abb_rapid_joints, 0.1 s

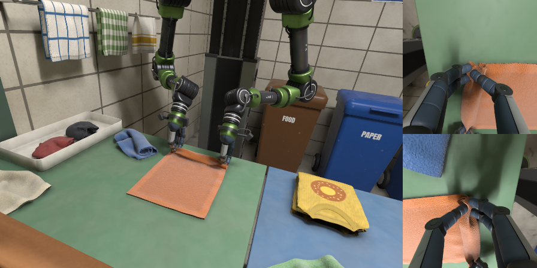R joints -45 -30 126 -30 -67 -130, 288 -88 828, 2 0 -100, -100 0 -2, 1, tips 0 -12 146, 12 6 147, -12 7 148. L joints -39 -34 127 -27 -62 -136, 285 116 827, 1 0 -100, 100 0 1, 0, tips 0 9 146, 12 -5 147, -12 -6 147. Torso joints 656. Base. Camera 1011 264 1273, -86 -29 -43, -36 93 8
T_ROB_R: MoveAbsJ [-44.8,-30.2,125.7,-30.1,-66.9,-130.2], vmax, fine, tool0;
T_ROB_R: g_MoveTo 0.7;
T_ROB_R: Set_thumb [0.0,-11.6,146.3];
T_ROB_R: Set_index [11.5,6.0,147.3];
T_ROB_R: Set_middle [-11.5,6.5,147.7];
T_ROB_L: MoveAbsJ [-38.6,-33.6,127.2,-27.3,-62.4,-135.6], vmax, fine, tool0;
T_ROB_L: g_MoveTo 0.0;
T_ROB_L: Set_thumb [0.0,8.5,146.2];
T_ROB_L: Set_index [11.5,-4.7,147.3];
T_ROB_L: Set_middle [-11.5,-6.3,147.0];
Set_torso [656.3];
Set_base [0.0,0.0,0.0];

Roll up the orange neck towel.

T_ROB_R: MoveAbsJ [-42.9,-28.9,126.0,-26.7,-69.5,-133.7], vmax, fine, tool0;
T_ROB_R: g_MoveTo 0.2;
T_ROB_R: Set_thumb [0.0,2.3,140.6];
T_ROB_R: Set_index [11.5,-5.2,142.6];
T_ROB_R: Set_middle [-11.5,-4.3,142.9];
T_ROB_L: MoveAbsJ [-36.2,-32.3,127.6,-23.5,-64.9,-139.7], vmax, fine, tool0;
T_ROB_L: Set_thumb [0.0,-5.3,139.9];
T_ROB_L: Set_index [11.5,6.0,142.5];
T_ROB_L: Set_middle [-11.5,3.1,142.2];
Set_base [0.2,0.0,0.0];
